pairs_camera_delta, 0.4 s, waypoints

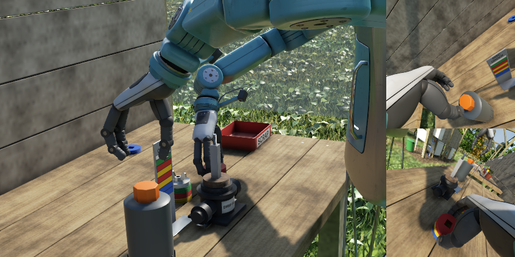R 51 93 1296, 22 96 19, -41 27 -87, 58, tips 15 11 125, 21 82 126, 4 84 125. L -81 36 863, 5 96 29, 95 4 -30, 52, tips 15 -13 124, 21 -80 126, 4 -80 125. Base. Camera 509, -5 -95 -30

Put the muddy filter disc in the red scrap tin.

R: position x=-7 y=-102 z=-103 rotation rx=-0.1 ry=+0.3 rz=-0.6 grip=+11 thumb thumb_x=+0 thumb_y=-5 thumb_z=+0 index index_x=+0 index_y=+5 index_z=+0 middle middle_x=+0 middle_y=+4 middle_z=+0 | L: position x=+0 y=+0 z=+0 grip=-1 thumb thumb_x=+0 thumb_y=+0 thumb_z=+0 index index_x=+0 index_y=+0 index_z=+0 middle middle_x=+0 middle_y=+0 middle_z=+0 | base forward=+0 left=+0 turn_left=+0.0
